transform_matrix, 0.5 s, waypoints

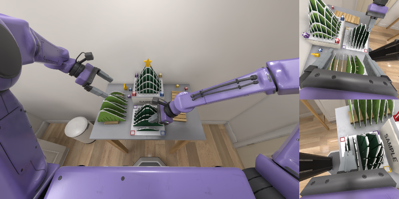R 343 -9 1007, -1 61 -79, 100 0 -1, 1. L 462 212 1132, 0 -65 -76, -100 0 0, 94. Base. Head 0 54. Camera 124 0 1502, 58 0 -81, 1 -100 0
right matrix: 0.004 1.000 -0.007 0.343 0.792 0.001 0.610 -0.009 0.610 -0.008 -0.792 1.007; gripper: 0.001
left matrix: -0.003 -1.000 -0.002 0.462 -0.764 0.004 -0.645 0.212 0.645 0.000 -0.764 1.132; gripper: 0.094
base: 0.000 0.000 0.000
head: 0.006 0.951

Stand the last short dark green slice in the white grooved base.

right matrix: 0.004 1.000 0.002 0.343 0.791 -0.004 0.612 -0.010 0.612 -0.001 -0.791 0.993; gripper: 0.000
left matrix: -0.004 -1.000 -0.003 0.461 -0.764 0.004 -0.646 0.213 0.646 0.000 -0.764 1.132
head: 0.008 0.949
